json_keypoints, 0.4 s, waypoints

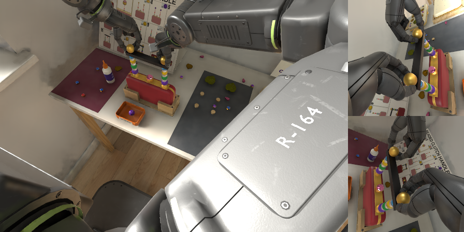R 529 -32 254, -1 -1 -100, 64 77 -1, 17, tips 12 23 104, 20 53 105, 5 53 104, -8 33 49, -18 33 45. L 531 93 253, 0 2 -100, -62 78 1, 15, tips 15 -26 104, 18 -58 105, 5 -51 103, -8 -34 49, -18 -33 45. Base. Camera 149 -220 644, 47 17 -87, 41 -91 4
{"right": {"points": [530.1, -30.9, 373.8, 517.7, -46.5, 254.0, 541.1, -18.0, 253.6], "thumb": [11.7, 23.2, 104.3], "index": [19.8, 52.9, 104.9], "middle": [5.4, 52.7, 104.0], "ring": [-7.9, 33.4, 49.5], "little": [-17.5, 32.6, 45.0]}, "left": {"points": [531.2, 90.8, 373.3, 519.9, 106.7, 253.6, 541.9, 79.0, 253.0], "thumb": [14.6, -26.5, 103.9], "index": [18.1, -58.4, 105.4], "middle": [5.2, -50.6, 103.4], "ring": [-8.3, -33.8, 49.2], "little": [-17.8, -33.2, 44.5]}, "base": [0.0, 0.0, 0.000]}

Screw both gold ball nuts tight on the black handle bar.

{"right": {"points": [531.3, -31.0, 374.1, 520.3, -30.5, 254.2, 540.3, -31.5, 254.0], "thumb": [14.7, 41.2, 99.0], "index": [18.2, 46.2, 102.8], "middle": [5.3, 49.7, 102.8], "ring": [-8.0, 34.5, 48.1], "little": [-17.5, 33.6, 43.5]}, "left": {"points": [530.9, 89.4, 373.9, 533.6, 100.5, 254.0, 528.4, 80.8, 253.8], "thumb": [14.3, -42.4, 98.6], "index": [18.3, -47.3, 102.5], "middle": [5.1, -46.6, 102.5], "ring": [-8.4, -34.7, 48.4], "little": [-17.7, -34.0, 43.5]}, "base": [0.0, -0.2, -0.001]}
